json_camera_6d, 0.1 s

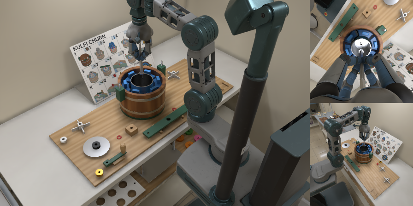R -61 -202 1326, 0 74 67, -67 -50 54, 3, tips 0 -10 156, 11 0 157, 0 12 157, -11 0 157. Base. Camera 1039, 0 -74 -68
{"arm": {"position": [-0.061, -0.202, 1.326], "rotation": [-0.738, 0.456, -0.498, -0.675, -0.498, 0.545], "gripper": 0.003, "thumb": [0.000, -0.010, 0.156], "index": [0.011, 0.000, 0.157], "middle": [0.000, 0.012, 0.157], "ring": [-0.011, 0.000, 0.157]}, "base": [0.000, 0.000, 0.000]}

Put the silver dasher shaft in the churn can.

{"arm": {"position": [-0.062, -0.173, 1.352], "rotation": [-0.738, 0.457, -0.496, -0.675, -0.499, 0.544], "gripper": 0.000, "thumb": [0.000, 0.017, 0.136], "index": [-0.030, 0.000, 0.121], "middle": [0.000, -0.029, 0.121], "ring": [0.030, 0.000, 0.121]}, "base": [0.000, 0.000, 0.000]}
